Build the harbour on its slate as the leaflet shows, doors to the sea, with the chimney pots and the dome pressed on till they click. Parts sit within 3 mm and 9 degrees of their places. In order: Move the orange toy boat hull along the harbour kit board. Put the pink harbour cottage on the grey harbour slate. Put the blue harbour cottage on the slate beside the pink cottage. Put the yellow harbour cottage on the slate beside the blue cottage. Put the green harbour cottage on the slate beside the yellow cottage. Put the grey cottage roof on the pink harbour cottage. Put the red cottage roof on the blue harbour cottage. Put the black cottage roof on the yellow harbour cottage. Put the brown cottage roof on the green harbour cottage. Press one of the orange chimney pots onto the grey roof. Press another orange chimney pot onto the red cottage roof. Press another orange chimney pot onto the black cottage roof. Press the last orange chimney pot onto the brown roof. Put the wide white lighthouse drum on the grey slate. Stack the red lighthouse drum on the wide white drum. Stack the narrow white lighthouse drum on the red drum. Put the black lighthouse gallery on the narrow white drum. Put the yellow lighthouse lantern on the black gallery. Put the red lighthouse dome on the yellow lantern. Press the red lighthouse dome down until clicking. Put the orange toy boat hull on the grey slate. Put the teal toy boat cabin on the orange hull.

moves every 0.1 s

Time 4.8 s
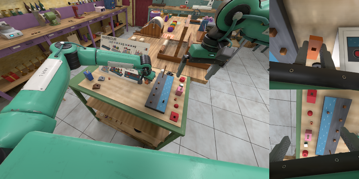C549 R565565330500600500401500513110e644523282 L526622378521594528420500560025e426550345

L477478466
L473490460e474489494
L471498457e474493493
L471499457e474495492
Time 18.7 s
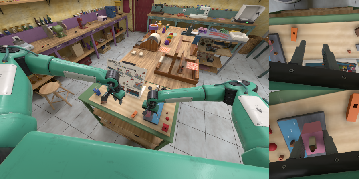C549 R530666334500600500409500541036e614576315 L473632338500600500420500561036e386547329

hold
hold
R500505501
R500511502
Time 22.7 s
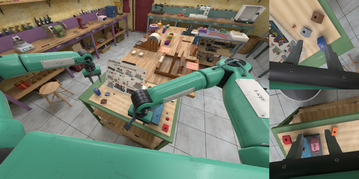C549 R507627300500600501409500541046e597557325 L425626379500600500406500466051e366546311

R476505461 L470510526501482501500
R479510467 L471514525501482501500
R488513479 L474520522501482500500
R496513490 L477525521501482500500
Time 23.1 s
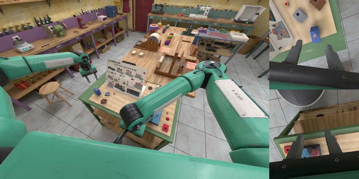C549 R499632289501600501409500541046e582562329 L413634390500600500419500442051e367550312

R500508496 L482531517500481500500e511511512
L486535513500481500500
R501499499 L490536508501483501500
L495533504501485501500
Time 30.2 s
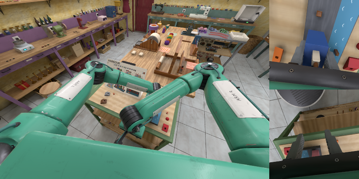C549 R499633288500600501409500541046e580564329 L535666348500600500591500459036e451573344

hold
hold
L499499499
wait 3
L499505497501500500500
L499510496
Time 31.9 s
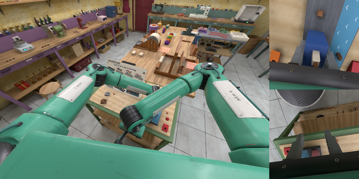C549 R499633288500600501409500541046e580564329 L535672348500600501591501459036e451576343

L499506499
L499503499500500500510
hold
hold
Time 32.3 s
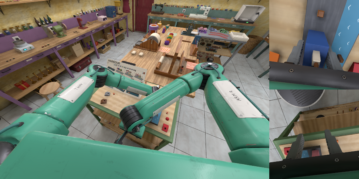C549 R499633288500600501409500541046e580564329 L535674348500600500591500459046e452578343

hold
hold
hold
L500487499
L500473499
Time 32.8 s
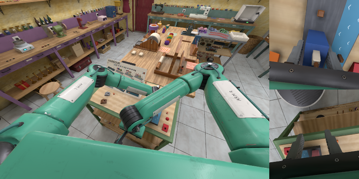C549 R499633288500600501409500541046e580564329 L535672348500600501591501459046e451577343

L500458499e495473506
Re502498500 L500450502
L501449513
L503456525500500500500
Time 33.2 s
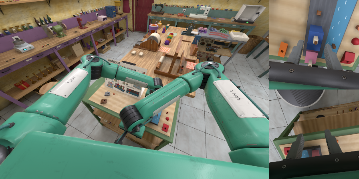C549 R499633288500600501409500541046e580563329 L535653350500600501591500459046e449564346

L506475538
L507495546
L506516540
L504529529
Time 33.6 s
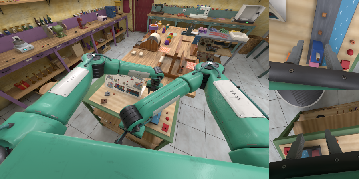C549 R499633288500600500409500541046e580563329 L538649368500600500591500459046e452564345

L502529515
L500521504
L499511499
hold
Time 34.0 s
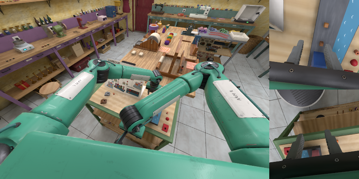C549 R499633288500600501409500541046e580563329 L538659372500600500591500459046e455570344

hold
hold
B500501498
L500499499 B499504493
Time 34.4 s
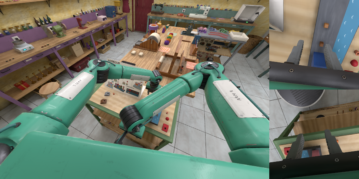C549 R499633288500600501409500541046e579563329 L538659372500600501591500459046e455570344

B497508486
B495513478
B494518470
B494522463
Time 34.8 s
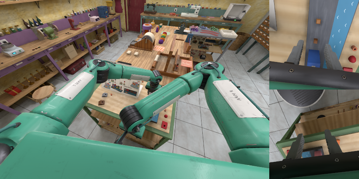C549 R499633288500600501409500541046e579563330 L538659372500600501591501459046e454570343

B492525456
B491529450
B490533444
B490536439
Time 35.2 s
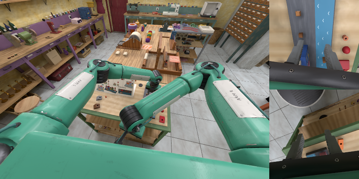C549 R499633288500600501409500541046e579563331 L538659372500600501591501459046e454570343

B489539434
B488542429
B488544425
B488546422
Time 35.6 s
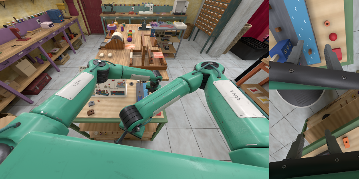C549 R499633288500600501409500541046e579563332 L538659372500600501591501459046e454570343

B487548419
B487548418
B487549417
B487549418
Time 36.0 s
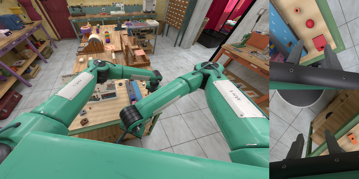C549 R499633288500600501409500541046e579563332 L538659372500600501591501459046e454570343

B487548418
B487548418
B488547420
B488545423
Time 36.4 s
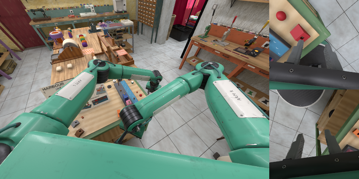C549 R499633288500600501409500541046e579563332 L538659372500600501591501459046e455570343

B488542428
B488541431
B490538436
B490535440
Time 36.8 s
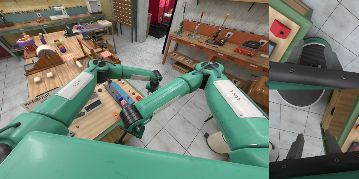C549 R499633288500600501409500541046e579563331 L538659372500600501591501459046e455570344

B491531447
B492527453
B493523459
B494520466
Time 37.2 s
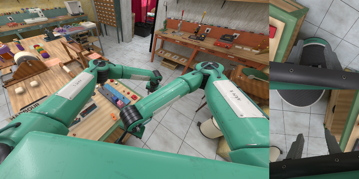C549 R499633288500600501409500541046e580563330 L538659372500600501591500459046e455570344

B495515474
B496511482
B498506489
hold
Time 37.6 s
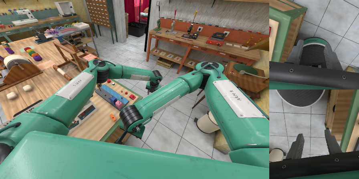C549 R499633288501600501409500541046e580563329 L538659372500600501591500459046e456570344

hold
hold
hold
hold
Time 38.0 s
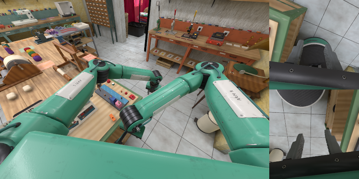C549 R499633288500600500409500541046e579563329 L538659372500600501591500459046e455570344

hold
hold
hold
L498487499500502500500
L493476500501505500500
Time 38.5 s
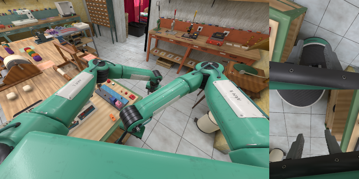C549 R499633288500600500409500541046e580563329 L538657372500600501591500458046e455569344

L479471504501508500500
L464474507501510499500
L454483511501511499500
L448493513501511499500
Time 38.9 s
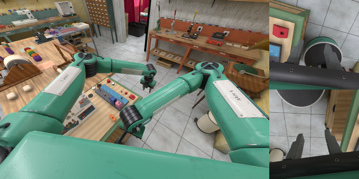C549 R499633288500600501409500541046e580563329 L524647376501600503584501446046e440562346

L447498512500511500500
L447499512500511500500
L449499512501511499500
L449499512501511499500
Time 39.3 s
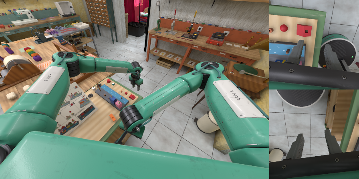C549 R499633288500600501409500541046e580563329 L501647381503600504574500432046e419560343

L448499512501512500500e462497490
L448499512501512500500e463496488
L448499512501511499500e464498487
L449499512500511499503
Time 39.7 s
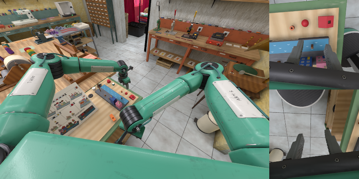C549 R499634288500600501409500541046e580564329 L481647386505600504562500422046e402559338

L449499512500511499500
L449498513501511499500
L449499511501511500500
L450499511501511500500
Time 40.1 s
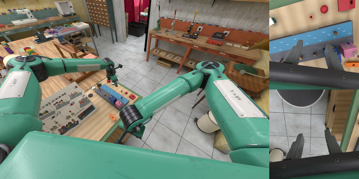C549 R499632288501600500409500541046e580562329 L456646392507600504546500411049e388558330

L449499512501511499500e479501486
L449499512500511499500e483500488
L449498512500511499500
L449499511501512499503
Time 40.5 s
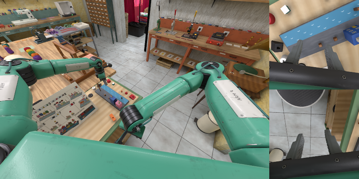C549 R499633288500600501409500541046e580563329 L433646398510599503531500405049e378559323

L448498512501512499500
L449498512500511499500
L449499510500511499500
L449499508501511499500
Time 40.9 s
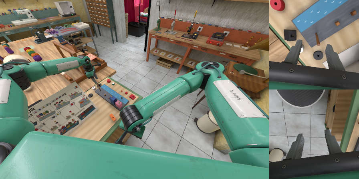C549 R499633288501600501409500541046e581563329 L410646403512599501514500401052e373561319

L447498503501511500500
L448498497500512500500e494501493
L449498489500512499500e490501489
L452499480500511499500e485501483
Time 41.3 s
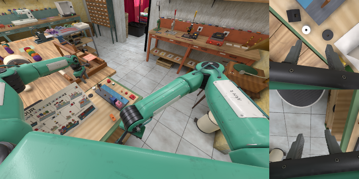C549 R499633288500600501409500541046e581563329 L387647402514599499496500400052e369562314

L457499470500511499500e480499477
L463498463500511499500
L467499457500511499500
L471501455500511499500
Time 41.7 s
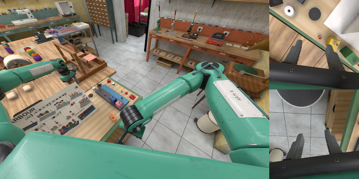C549 R499633288500600501409500541046e581563329 L371647390516599497481500402052e358561300

L475506458500511500500
L479512465499509500500
L487516478499506499500
L496515491500504499500
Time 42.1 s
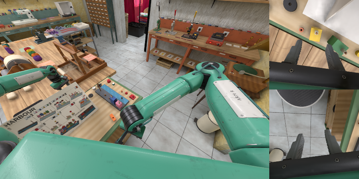C549 R499633288501600501409500541046e581563329 L360652373516599495466500406052e352562289

L500508497500502500500
L501502498
hold
hold
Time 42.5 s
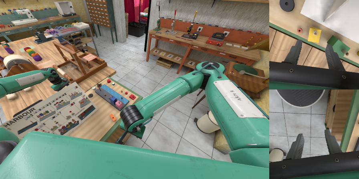C549 R499633288500600500409500541046e581563329 L360654372516598494465500407052e352562289

L501498499
hold
L502498500
L503498500
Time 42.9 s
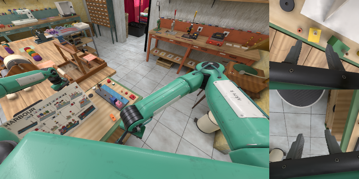C549 R499633288501600501409500541046e581563329 L360654372516598494465500406052e352562289

hold
hold
hold
L499507497
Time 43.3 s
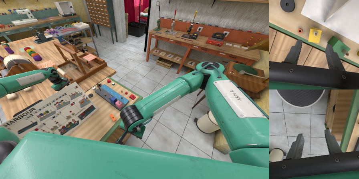C549 R499633288501600501409500541046e581563329 L360655373516599494465500406052e352562290

L497517496
L498524497499500500500
L500527498
L502528499
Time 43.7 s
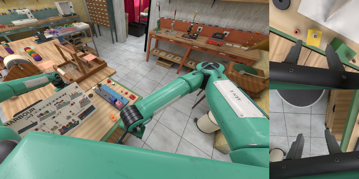C549 R499633288501600501409500541046e581563329 L360666372517598493464499407052e354566293

L501526499e509510513
L501522499
L500517499
L501512498
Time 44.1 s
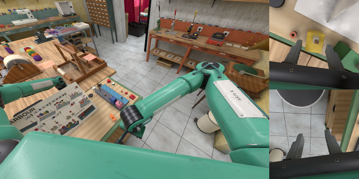C549 R499633288501600501409500541046e581563329 L360676372516598493465499407052e357570296

L501506499501500500460
L501502499501500500460
L501500499500500500461
hold
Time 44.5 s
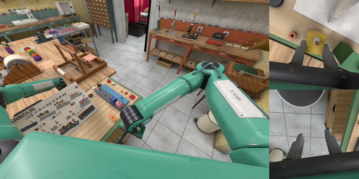C549 R499633288500600501409500541046e581563329 L359677372517598493464500407035e357571297

hold
L501489499500498500500
L501477499500495500500
L501466498500490500500
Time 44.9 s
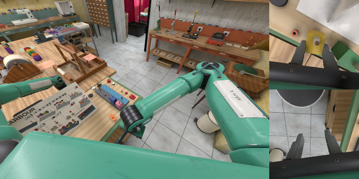C549 R499633288501600500409500541046e581563329 L360671372517598494470500405035e356569295

L502460498500485500500
L503457498500483500500
L503456499500482500500
L503456499500481500500
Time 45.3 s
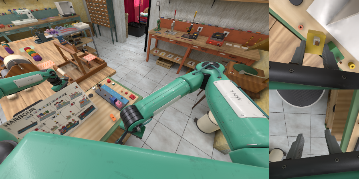C549 R499633288501600501409500541046e581563329 L360655372517598499492500400035e351562287

L504456498500481500500
L506456498500482499500
L506456498500482499500
L507457497500482500500
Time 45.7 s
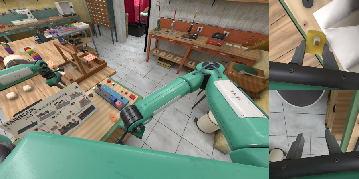C549 R499633288501600500409500541046e581563329 L362634372517598505524500403035e348558279

L509457497500482500500
L511457497500482500500
L513458495500482500500
L517460494500482499500
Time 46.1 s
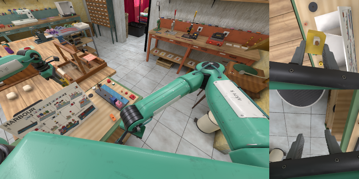C549 R499633288501600500409500541046e581563329 L367616371515598510550501413035e346555274

L521463494500481499500
L527468492500481500500
L532475490500482500500
L537485489499482499500
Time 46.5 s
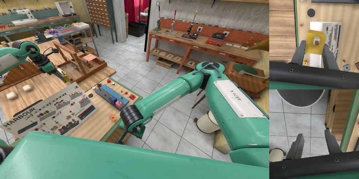C549 R499633288501600500409500541046e581563329 L379604368512598513572501431035e345554271

L541494489499482499500e503497506
L543498491500482500500e503496509
L543499494500481500500e505496514
L543500496500481500500e507498519
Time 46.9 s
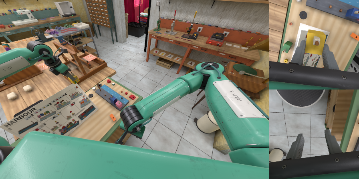C549 R499634288501600501409500541046e581563329 L397604365508598516588500453035e346554275

L543499498500482500500e508496523
L543498501500482499500
L542498504500481499500
L542499506500481500500
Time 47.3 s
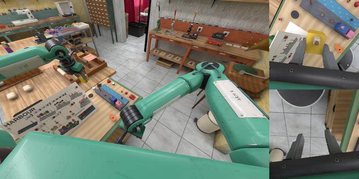C549 R499633288501600501409500541046e581563329 L413604366504598517597500476035e350551286

L542500508501482500500
L541505509501482499500
L538512510500482499500e523497536
L532521509500481500500
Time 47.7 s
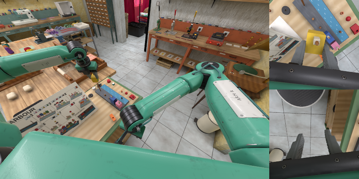C549 R499633288501600501409500541046e581563329 L432608371499598518600500507035e359550302

L526529507500481500500
L520535504500482500500
L515538503501482500500
L512539502501481500500
